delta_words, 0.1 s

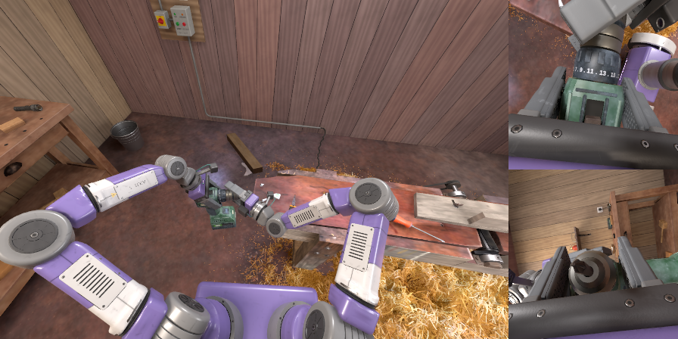R -93 645 408, -79 -2 61, -1 100 2, 60. L -143 653 380, 46 88 5, 12 -1 -99, 65. Camera 1676, 0 79 62, 100 0 0

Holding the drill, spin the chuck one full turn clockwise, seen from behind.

R right 24 near 18 tipaway 1 L left 11 up 5 near 2 tipaway 0 close 10
